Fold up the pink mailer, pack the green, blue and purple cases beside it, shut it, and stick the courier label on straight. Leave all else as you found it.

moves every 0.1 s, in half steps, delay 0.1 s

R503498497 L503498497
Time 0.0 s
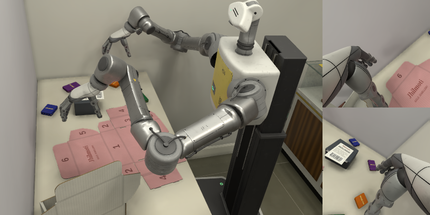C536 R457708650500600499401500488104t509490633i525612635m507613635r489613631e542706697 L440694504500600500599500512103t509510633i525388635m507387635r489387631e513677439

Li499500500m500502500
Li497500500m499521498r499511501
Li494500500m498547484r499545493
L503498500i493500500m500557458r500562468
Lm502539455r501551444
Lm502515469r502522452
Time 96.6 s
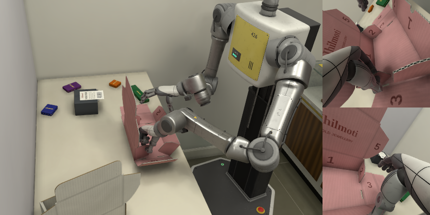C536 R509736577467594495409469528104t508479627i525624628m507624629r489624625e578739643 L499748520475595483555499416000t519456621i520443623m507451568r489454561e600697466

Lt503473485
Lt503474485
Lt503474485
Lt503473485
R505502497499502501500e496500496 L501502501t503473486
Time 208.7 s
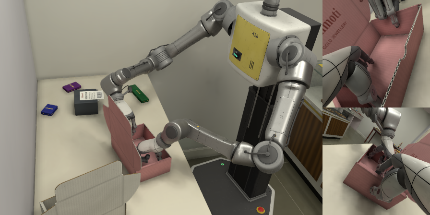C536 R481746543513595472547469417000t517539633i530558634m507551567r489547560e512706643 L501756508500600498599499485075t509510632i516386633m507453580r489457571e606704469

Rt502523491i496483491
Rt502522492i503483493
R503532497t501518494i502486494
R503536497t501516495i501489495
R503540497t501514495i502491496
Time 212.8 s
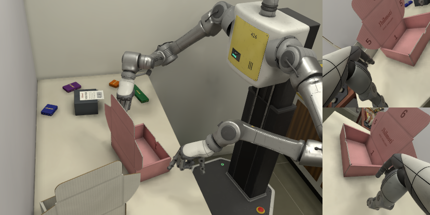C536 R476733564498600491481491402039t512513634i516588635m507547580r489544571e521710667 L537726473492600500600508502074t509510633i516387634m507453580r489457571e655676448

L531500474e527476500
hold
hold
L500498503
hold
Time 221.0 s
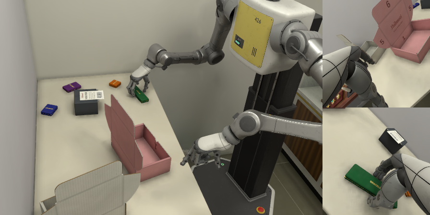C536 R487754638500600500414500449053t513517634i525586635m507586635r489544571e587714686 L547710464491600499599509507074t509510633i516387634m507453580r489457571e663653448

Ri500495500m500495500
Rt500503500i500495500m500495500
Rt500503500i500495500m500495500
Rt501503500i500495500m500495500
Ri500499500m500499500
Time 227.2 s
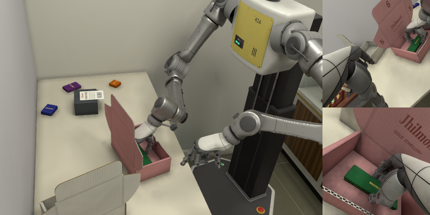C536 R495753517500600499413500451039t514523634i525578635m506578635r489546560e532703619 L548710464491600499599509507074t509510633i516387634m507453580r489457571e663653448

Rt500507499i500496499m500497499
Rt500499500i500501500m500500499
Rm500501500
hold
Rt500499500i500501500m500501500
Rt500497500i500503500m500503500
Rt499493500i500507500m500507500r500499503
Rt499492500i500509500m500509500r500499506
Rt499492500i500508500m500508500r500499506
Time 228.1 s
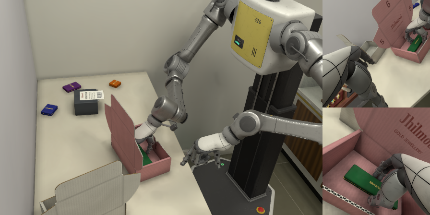C536 R495753518500600499413500451053t513516634i526585636m507585635r489546562e532703619 L547710464491600499599509507074t509510633i516387634m507453580r489457571e663653448

Rt499496500r500499506
Rr500499505
Rr500499504
hold
R500496503
R500482503
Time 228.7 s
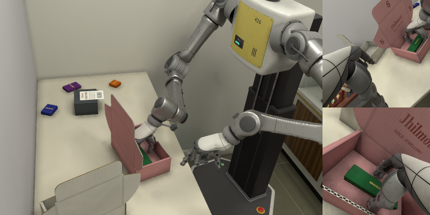C536 R495753518500600499413500451065t512510634i526591636m507591635r489544571e532703619 L547710464491600499599509507074t509510633i516387634m507453580r489457571e663653448

R502464504
R504438504
R503414505e477482496
R501408511e473478497
R499418523503500500500e475482502
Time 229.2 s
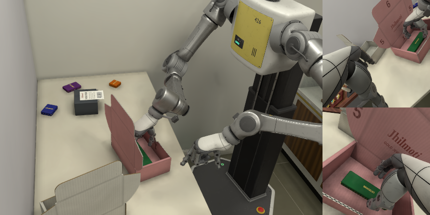C536 R495741518500600499413499451065t512510634i526591636m507591635r489544571e529701619 L547710464491600499599509507074t509510633i516387634m507453580r489457571e663653448

R485446551506500502500e475490526
R472474577509500502500e476494551
R465488594510500504500e480496568
R462496600512500505500e483496573
R467498601512500505500e485496575
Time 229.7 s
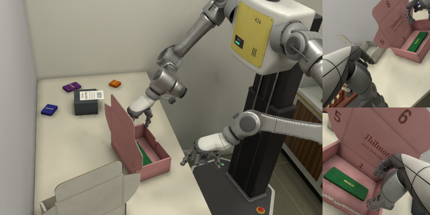C536 R491728531498600503413500451065t512510634i526591636m507591635r489544571e523699630 L547710464491600499599509507074t509510633i516387634m507453580r489457571e663653448

R471498600512500505500e488494574
R478498603513500506500e492492576
R488498604515502508500e496492577
R495498605516502509500
R501502608517500507500
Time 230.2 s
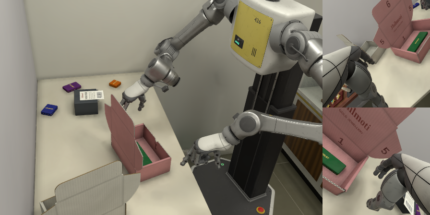C536 R482728559492599514413500451065t512510634i526591636m507591635r489544571e520698652 L547710464491600499599509507074t509510633i516387634m507453580r489457571e664653448

R504502607519500509500
R505500606518500510500
R505502606516500509500e511476582
R503502599517500507500
R501500562
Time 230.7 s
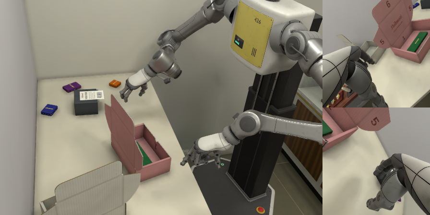C536 R482728591482594530413499451065t512510634i526591636m507591635r489544571e524694675 L547710464491600499599509507074t509510633i516387634m507453580r489457571e663653448

R503500521
hold
hold
hold
hold
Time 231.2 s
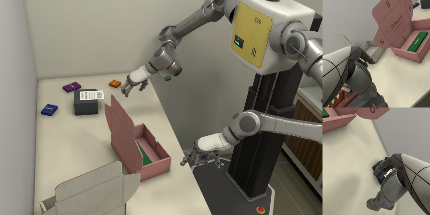C536 R482728599481592535413500451065t512510634i526591636m507591635r489544571e525692681 L547710464491600499599509507074t509510633i516387634m507453580r489457571e663653448

Re514516491
Re543546479
R500498500e565566466
Re574570456
Re576566450
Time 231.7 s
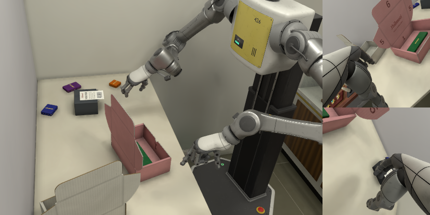C536 R482728599481592534413500451065t512510634i526591636m507591635r489544571e533700678 L547710464491600499599509507074t509510633i516387634m507453580r489457571e663653448

Re577562443
Re575554436
Re576548429
Re560534441
hold
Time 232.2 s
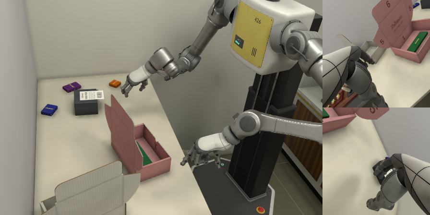C536 R482728599481592534413500451065t512510634i526591636m507591635r489544571e554716662 L547710464491600499599509507074t509510633i516387634m507453580r489457571e663653448

hold
hold
Ri500501500
Rt500497501i499505501m499492498
Rt498490501i495512501m498476486
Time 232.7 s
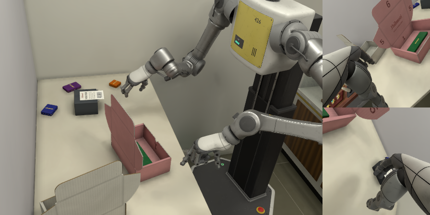C536 R482728599481592535413500451065t512510634i526591636m507591635r489544571e558718659 L547710464491600499599509507074t509510633i516387634m507453580r489457571e663653448

Rt497484500i493516500m499460463
Rt498484498i493514498m501467456
Rm501484468
Rm501496486
Rm501499493
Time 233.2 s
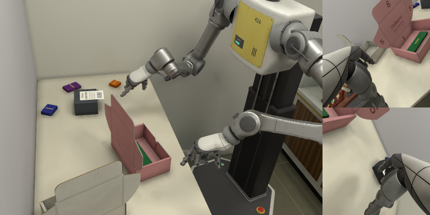C536 R482728599481592535413500451071t509492634i518611635m506548592r489544571e558718659 L547710464491600499599509507074t509510633i516387634m507453580r489457571e663653448

Rm500500495
B502499501
B510497506
Rm500500499 B522493515
B534488523
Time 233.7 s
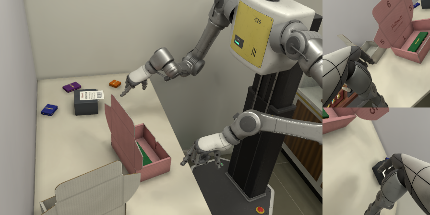C536 R481728598480592534413500451072t509490633i517610635m506547581r489544571e556718658 L547709463491600499599509508074t509510633i516387634m507453580r489457571e663653448

B543485528
B547484530
B546485529
B539487525
B528491519
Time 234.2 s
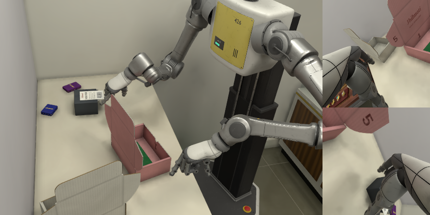C536 R457729579477592532419500442072t509490633i517610635m506547580r489544571e526718647 L536710452492600498598508518074t509510633i516387634m507453580r489457571e654653449

B514495510
hold
hold
hold
hold
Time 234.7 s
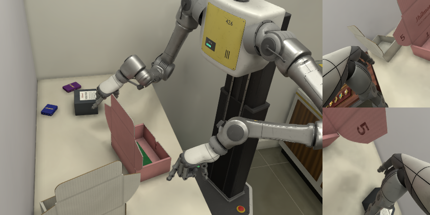C536 R451728572476592531421500439072t509490633i517610635m506547580r489544571e517718643 L535709448491600498597509521074t509510633i516387634m507453580r489457571e652652449

hold
hold
hold
hold
hold
